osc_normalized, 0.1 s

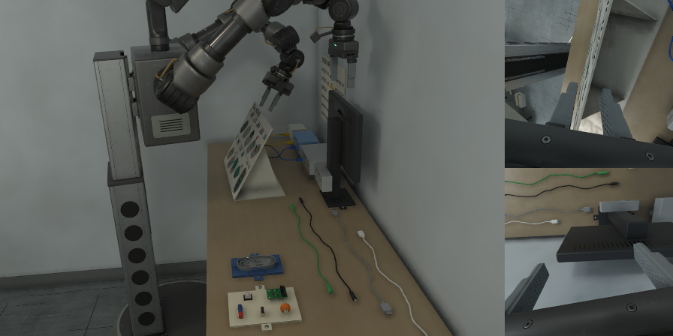R 567 -282 454, 0 0 -100, 0 100 0, 110. L 439 120 293, -50 5 -87, 86 -10 -50, 30. Base. Camera -66 -1637 755, 22 90 -37, 97 -26 -4

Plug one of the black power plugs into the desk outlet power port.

[0.000, 0.000, 0.000, 0.000, 0.000, 0.000, -1.00, 0.007, 0.001, 0.009, 0.000, 0.000, 0.000, 0.46, 0.000, 0.000, 0.000]
